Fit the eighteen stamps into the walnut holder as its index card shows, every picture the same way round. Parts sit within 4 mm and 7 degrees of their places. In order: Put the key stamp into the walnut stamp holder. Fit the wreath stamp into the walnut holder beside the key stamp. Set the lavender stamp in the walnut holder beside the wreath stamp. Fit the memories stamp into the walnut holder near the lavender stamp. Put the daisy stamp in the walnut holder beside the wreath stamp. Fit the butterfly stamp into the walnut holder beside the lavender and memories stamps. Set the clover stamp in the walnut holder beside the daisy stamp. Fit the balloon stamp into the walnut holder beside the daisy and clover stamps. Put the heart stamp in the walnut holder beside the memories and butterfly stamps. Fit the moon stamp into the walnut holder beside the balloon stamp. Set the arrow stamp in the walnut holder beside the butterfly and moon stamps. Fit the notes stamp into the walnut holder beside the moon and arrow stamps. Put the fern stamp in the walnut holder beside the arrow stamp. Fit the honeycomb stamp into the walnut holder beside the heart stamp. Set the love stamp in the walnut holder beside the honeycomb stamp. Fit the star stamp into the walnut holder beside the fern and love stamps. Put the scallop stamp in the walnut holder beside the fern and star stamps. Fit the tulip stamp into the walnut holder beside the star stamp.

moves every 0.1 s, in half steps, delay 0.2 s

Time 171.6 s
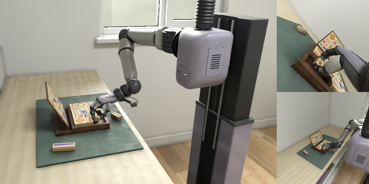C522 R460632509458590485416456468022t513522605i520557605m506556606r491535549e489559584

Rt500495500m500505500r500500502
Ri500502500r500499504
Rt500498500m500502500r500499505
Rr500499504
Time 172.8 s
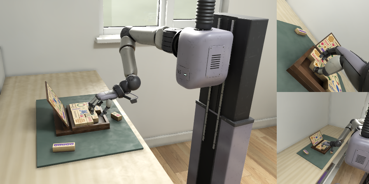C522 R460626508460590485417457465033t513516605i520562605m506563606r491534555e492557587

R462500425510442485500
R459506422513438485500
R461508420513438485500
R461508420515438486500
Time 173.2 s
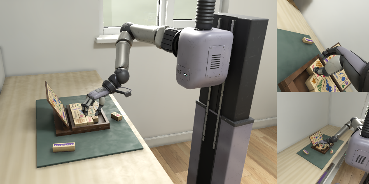C522 R455623497473594480427466440037t513515605i520564605m506564605r491534555e490552585

R462508419516438488500
R460508418518438492500
R460508418518438492500
R465508419518440495500
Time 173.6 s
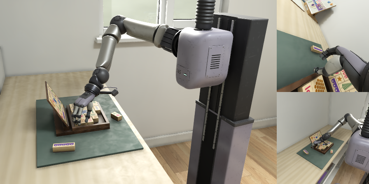C522 R448626483489598482453479414037t513515605i520564605m506564605r491534555e479542568

R466508420520440496500
R469510426518444497500
R474512435517452499500
R482514450513464501500
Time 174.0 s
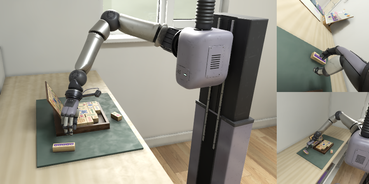C522 R441627469498600491488491401037t513515605i520564605m506564605r491534555e472535541

R489512467507476501500
R495510482504486501500
hold
hold
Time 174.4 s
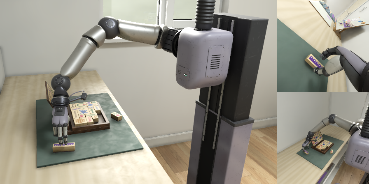C522 R437630460500600499513499401037t513515605i520564605m506564605r491534555e472541524

hold
R503498500
hold
R503502500
R503512500
R501522498
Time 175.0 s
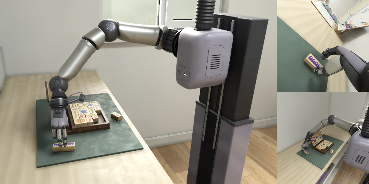C522 R437631459500600500516500401037t513515605i520564605m506564605r491534555e472542522

R501524498
R501520498
R503512500
Rt500506500i500495500m500494500
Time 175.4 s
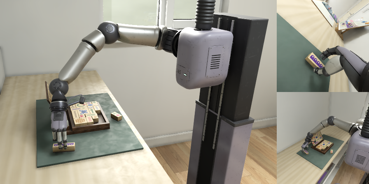C522 R436634459500600500516500401037t513515605i520564605m506564605r491534555e472545522

hold
Rm500494500
Rt500505500i500496500m500494500
Rt500505500i500496500m500494500
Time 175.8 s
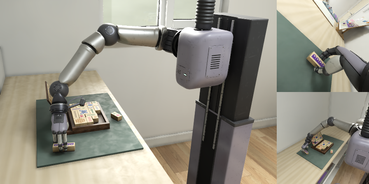C522 R437636459500600500516500401029t513518605i520560605m506560606r491534555e472546522

Rt500502500i500496500m500497500
Rt500499499i500495500m500500499
Rt500505499i500499500m500497499
Rt500509498i500499499m499495498r500500498
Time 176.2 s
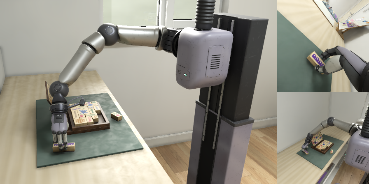C522 R437636459500600500516500401023t513521605i520557605m506556606r491534555e472546522

hold
Ri499498499r500500497
hold
R503492500r500500498
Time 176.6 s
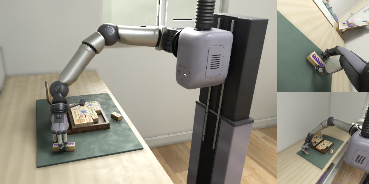C522 R437636459500600500516500401022t513522605i520556605m505555606r491534554e472546522

R503478500r500500498
R503460503499498502500e504464501
R505440507500494500500e508452509
R513436519500482500500r500501498e505452518
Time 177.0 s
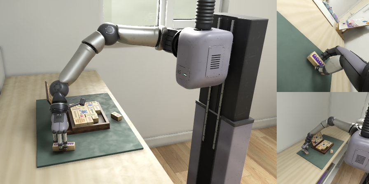C522 R437635459500600500516500401021t513522605i519556605m505555606r491534551e472545522

R520444538500466500500
R528460556500452500500
R533476566500442500500
R537490570500438500500
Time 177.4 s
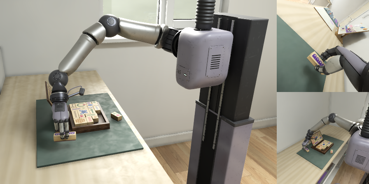C522 R438625462500600500526500403021t513522605i519556605m505555606r491535549e473537525

R536496571500436500500
R536498571501436498500
R536498571501436498500
R536500571503436500500
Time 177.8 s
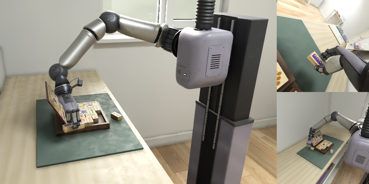C522 R444622474500600499559500419021t513522605i519556605m505555606r491535549e472535532

R536500571502436501500
R536500571500436500500
R536498571500436500500
R537498570501436498500
